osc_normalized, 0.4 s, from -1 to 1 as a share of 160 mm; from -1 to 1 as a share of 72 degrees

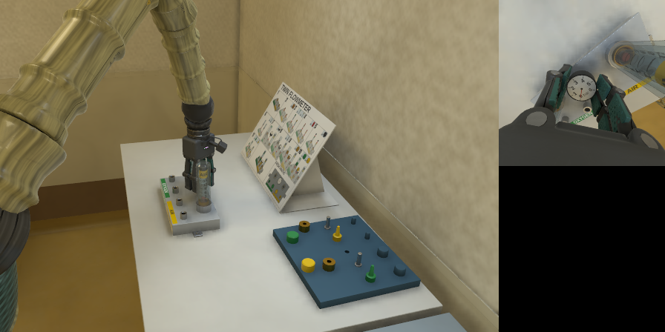R 757 21 81, 0 0 -100, -100 0 0, 46. Base. Camera -102 -822 743, 71 54 -45, 62 -78 3

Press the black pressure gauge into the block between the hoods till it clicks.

[0.000, 0.002, -0.021, 0.000, 0.000, 0.000, 0.33, 0.000, 0.000, 0.000]
